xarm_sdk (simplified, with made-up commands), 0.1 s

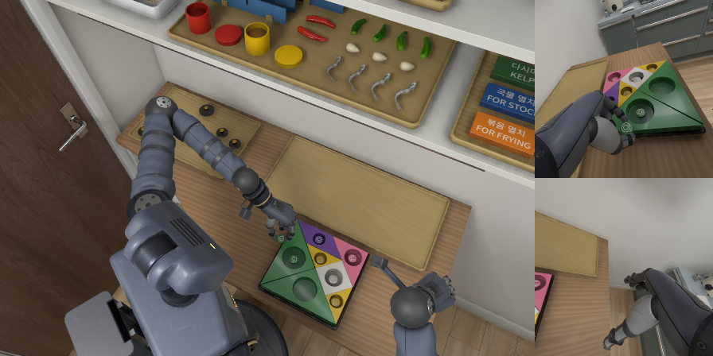R 492 -260 1077, 0 0 -100, 100 0 0, 96, tips 15 -12 123, 21 106 124, 4 106 125, -13 107 122, -28 104 102. L 353 100 900, -20 -25 -95, -73 68 -3, 11, tips 15 -28 125, 15 -64 126, 7 -44 68, -10 -41 61, -22 -40 55. Base. Camera 91 -295 2043, 26 44 -86, 84 -55 -3
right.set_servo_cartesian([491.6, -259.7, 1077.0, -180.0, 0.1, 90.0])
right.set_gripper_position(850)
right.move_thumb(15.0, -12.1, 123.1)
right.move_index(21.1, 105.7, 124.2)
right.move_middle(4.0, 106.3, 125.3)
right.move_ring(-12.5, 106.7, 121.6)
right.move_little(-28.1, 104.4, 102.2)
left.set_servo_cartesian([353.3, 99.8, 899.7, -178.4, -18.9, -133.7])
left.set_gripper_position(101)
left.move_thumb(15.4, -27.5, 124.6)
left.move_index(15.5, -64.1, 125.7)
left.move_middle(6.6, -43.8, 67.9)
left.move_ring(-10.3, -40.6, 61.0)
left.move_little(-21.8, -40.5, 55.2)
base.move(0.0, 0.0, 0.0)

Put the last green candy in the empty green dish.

right.set_servo_cartesian([491.6, -259.9, 1077.0, -180.0, 0.0, 90.0])
right.move_thumb(14.9, -12.0, 123.1)
left.set_servo_cartesian([345.2, 36.3, 895.6, -177.9, -19.2, -144.9])
left.set_gripper_position(2)
left.move_thumb(16.0, -32.7, 123.6)
left.move_index(15.5, -59.6, 124.5)
left.move_middle(6.6, -43.7, 67.8)
left.move_ring(-10.5, -40.9, 61.0)
left.move_little(-21.4, -40.4, 55.1)
